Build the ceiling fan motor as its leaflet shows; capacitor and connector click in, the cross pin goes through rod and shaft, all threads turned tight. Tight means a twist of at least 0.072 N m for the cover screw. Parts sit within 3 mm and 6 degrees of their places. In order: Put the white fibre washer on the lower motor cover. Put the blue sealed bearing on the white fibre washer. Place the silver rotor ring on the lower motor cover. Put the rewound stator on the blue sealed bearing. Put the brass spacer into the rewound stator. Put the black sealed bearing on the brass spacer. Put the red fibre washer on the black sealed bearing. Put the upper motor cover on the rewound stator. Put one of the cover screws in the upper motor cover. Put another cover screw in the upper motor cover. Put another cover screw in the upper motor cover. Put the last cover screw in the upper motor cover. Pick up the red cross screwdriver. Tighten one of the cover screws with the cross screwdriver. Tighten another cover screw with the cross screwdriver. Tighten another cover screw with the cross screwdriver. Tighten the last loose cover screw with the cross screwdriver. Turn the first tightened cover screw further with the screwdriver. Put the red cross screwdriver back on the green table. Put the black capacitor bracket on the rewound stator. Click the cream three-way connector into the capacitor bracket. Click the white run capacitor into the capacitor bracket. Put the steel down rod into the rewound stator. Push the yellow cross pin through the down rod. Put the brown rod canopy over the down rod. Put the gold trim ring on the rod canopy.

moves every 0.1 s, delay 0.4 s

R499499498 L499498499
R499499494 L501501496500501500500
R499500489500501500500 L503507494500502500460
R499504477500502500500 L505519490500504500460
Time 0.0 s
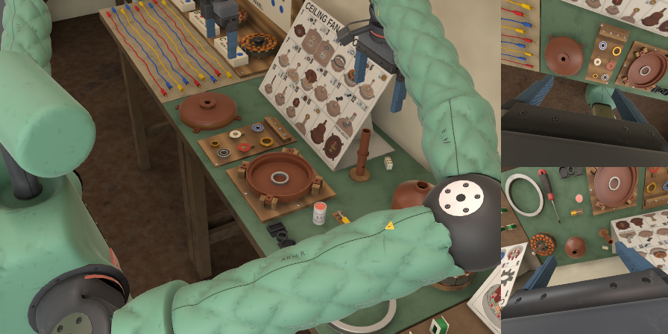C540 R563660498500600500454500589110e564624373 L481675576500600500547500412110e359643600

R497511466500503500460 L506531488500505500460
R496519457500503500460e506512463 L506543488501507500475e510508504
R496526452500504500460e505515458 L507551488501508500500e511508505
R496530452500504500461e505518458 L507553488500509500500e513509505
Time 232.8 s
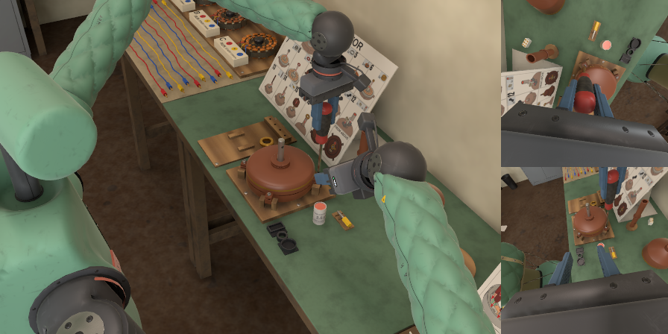C540 R537679459466564569590500544046e557662297 L539687510501600500430500429029e437625585

L499498501500439500500e501480487
L499499501500440500500e501478485
L498498501500440499500
L498498500500440499500e501478483
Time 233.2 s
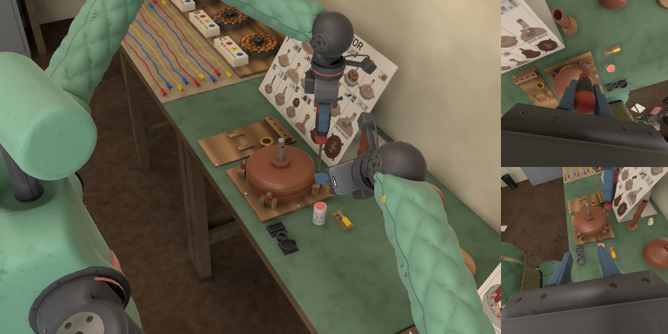C540 R537679459466564569590500544046e557662297 L539687510501600500510500400029e435616580

L498499500500445500500
L498503501500465500500
L499507501
L499506501e507502498
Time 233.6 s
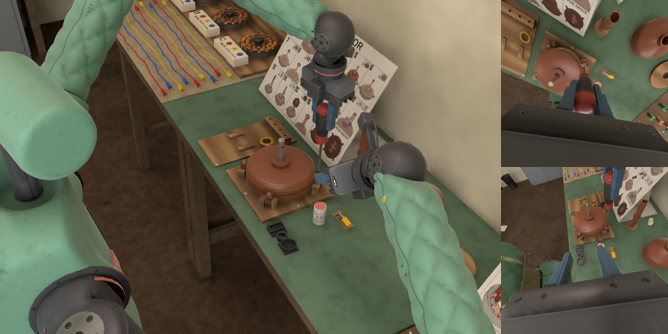C540 R537679459466564569590500544046e557662297 L539687510500600501581500441029e433606574

Le507502498
hold
hold
L499505500500524499500
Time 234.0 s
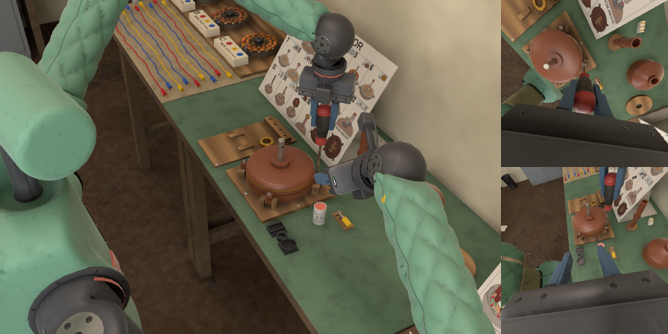C540 R537679459466564569590500544046e557662297 L539688510500600501595501469029e433602571

L499505500500549499500e509527517
L499505501499561500500e509532520
L499505501499563500500e510531518
L499505501499562499500e509531517
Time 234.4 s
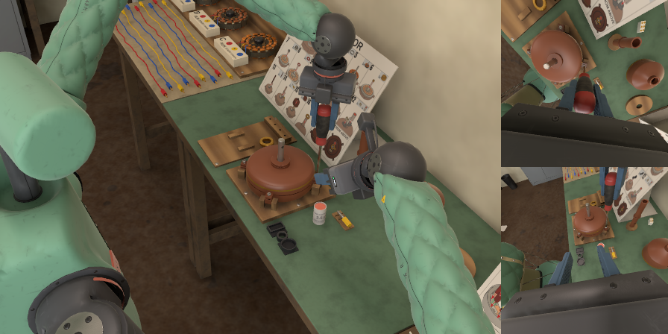C540 R537679459466564569590500544046e557662298 L539688510500600501591501459029e433603572

L498505500500563499500e510530515
L499505500500562499500e510530514
L499505501500563499500e510529513
L499505501500563500500e509528512
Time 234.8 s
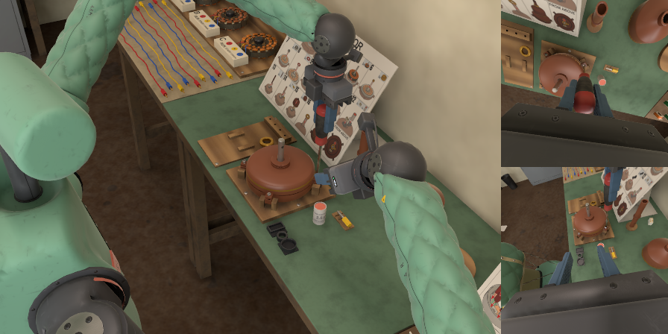C540 R537679459466564569590500544046e557662298 L539688510500600500529500404029e435614579

L499505501500562499500e509527511
L499505501500561499500e508526510
L499505501500560499500e508525509
L499505501500560499500e508525508
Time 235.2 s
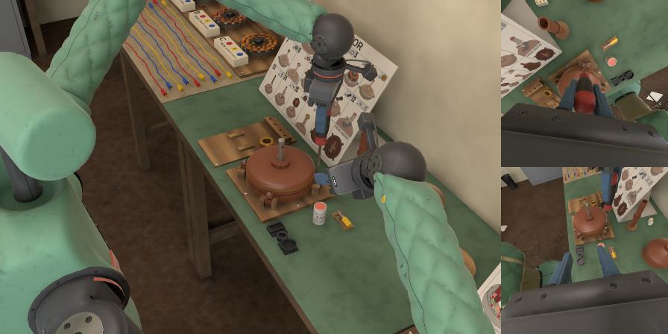C540 R537679459466564569590500544046e557662297 L539688510500600500445500416029e437623584

L499505501500559499500e508524507
L499505502500560499500e508524507
L499505502500561499500e508524507
L500505502499560499500e508523506
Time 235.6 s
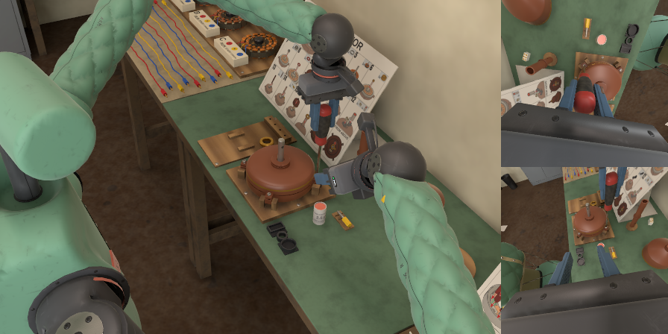C540 R537679459466564569590500544046e557662297 L539688509500600500401500485029e439631587

L500505501499560499500e508523505
L499505501500559499500e508522504
L499505501500560498500e507522504
L499505501499559499500e507521504
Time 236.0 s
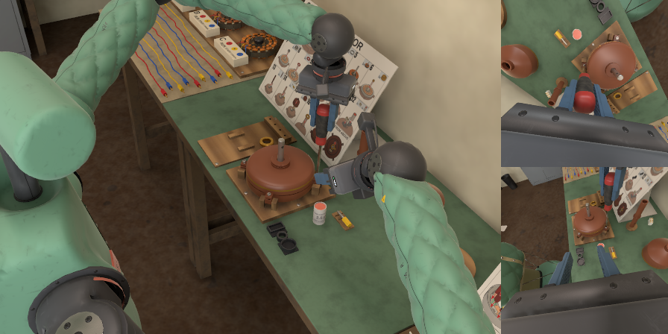C540 R537679459466564569590500544046e557662297 L539688510499600499422500563029e441638589

L500505501499560499500e507521504
L500503501499547499500e506517503
L499498501499523499500
L499496500500492498500
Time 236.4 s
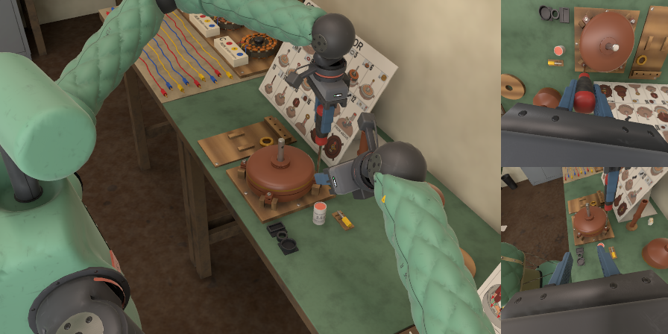C540 R537679459466564569590500544046e557662297 L539688510498600500493500600029e443644590

L499495500500465498500e498493499
L499496500500448498500e496488498
L498497500500441498500e496487497
L498499500500439499500
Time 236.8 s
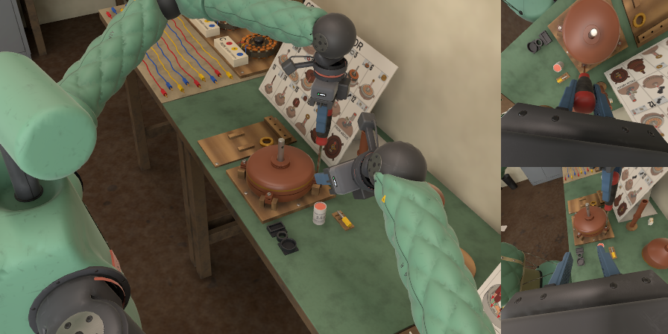C540 R537679460466564569590500544046e557662297 L539688510498600500526500596029e444647591

L499498500500439500500e499487496
L499498501500439500500
L499498500500440500500e499484494
L498499500500440500500
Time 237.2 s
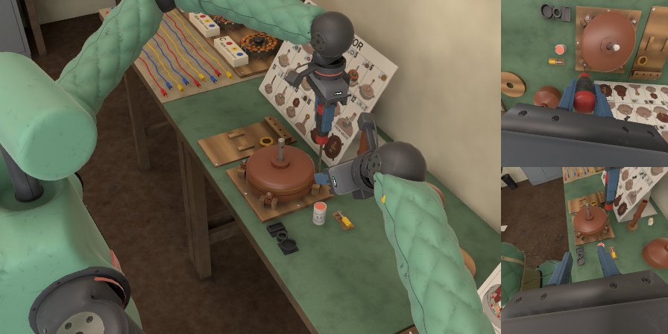C540 R537679459466564569590500544046e557662297 L539687510500600499451501587029e441641590

L499498500500440500500e499483493
L499499501500439500500
L499498500500439499500e499482492
L499499500500439500500
